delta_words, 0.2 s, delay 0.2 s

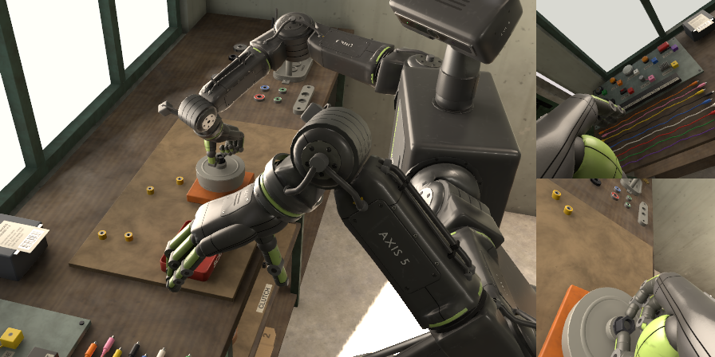R -106 868 1250, 1 100 1, 47 -1 88, 7, tips 17 31 107, 18 64 108, 7 44 74, -10 40 66, -21 39 59. L -38 519 519, 0 100 0, 99 0 -12, 96, tips 15 12 123, 21 -106 124, 4 -106 125, -13 -107 122, -28 -104 102. Base. Camera 976, 1 59 81, 100 -1 0

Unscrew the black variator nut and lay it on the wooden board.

R right 1 away 2 ccw 34 close 7t501508496i502489495m500500497r500500497l501500498 L right 0 B500500500
